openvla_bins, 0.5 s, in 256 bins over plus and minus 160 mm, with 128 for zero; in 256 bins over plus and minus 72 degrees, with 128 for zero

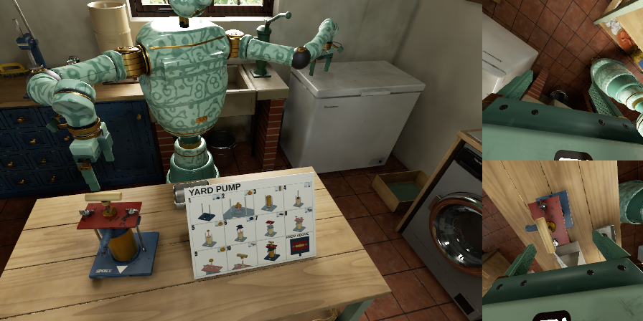R -374 28 730, -2 78 62, -7 -62 78, 110. L 417 -480 1450, -4 77 64, -80 35 -48, 110. Base. Camera 850, 4 -77 -64

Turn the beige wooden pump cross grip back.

121 83 173 128 128 128 255 128 128 128 128 128 128 255 128 128 128
